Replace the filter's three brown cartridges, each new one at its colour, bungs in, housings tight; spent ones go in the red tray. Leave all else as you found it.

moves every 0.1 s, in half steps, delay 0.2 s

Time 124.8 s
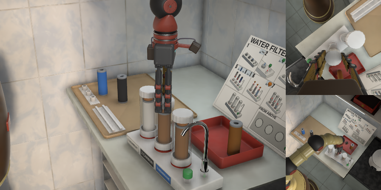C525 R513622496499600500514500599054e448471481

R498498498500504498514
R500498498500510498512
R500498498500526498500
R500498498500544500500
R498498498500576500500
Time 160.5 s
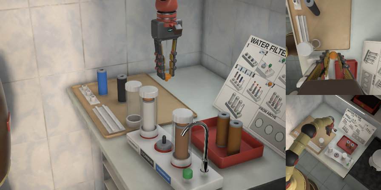C525 R516622556501600500591499541027e447483513

R419490575
R421488575
R419490573
R419490573
R428490563
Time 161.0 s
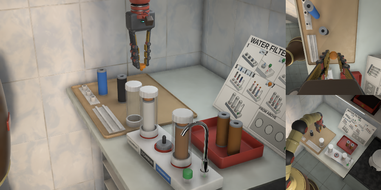C525 R494620577501600500591500540027e436479524

R445492549
R466494530
hold
hold
R500496496
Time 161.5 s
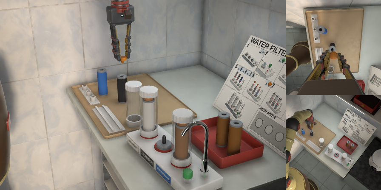C525 R478619593501600499591500541027e427479532

hold
R496506498
R494526494
R495544492
R497552492
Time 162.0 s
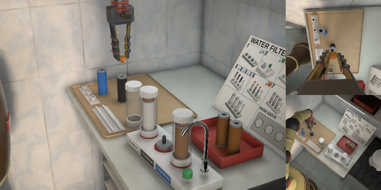C525 R478620593500600500591500541027e427479533

R498544494
R496532494
R496518496
R496516496
R498510498
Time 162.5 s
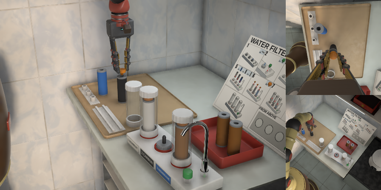C525 R477632592500600500591500541027e429487535

hold
R500496498
hold
hold
R498496498500500500526
hold
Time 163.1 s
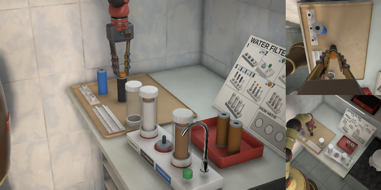C525 R477635592500600500591500541027e430489536

hold
hold
hold
hold
hold
hold
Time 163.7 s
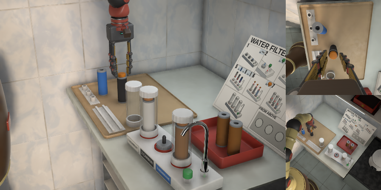C525 R477635592500600500591500541048e430489536

R498504498
R498520498
R498534498
R500538498
R500526498
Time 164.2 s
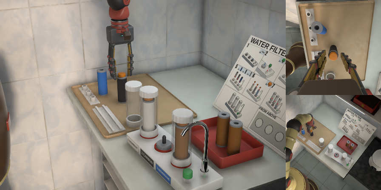C525 R477638592500600500591500541053e430491536

R498510496
hold
hold
hold
R498496498500500500460
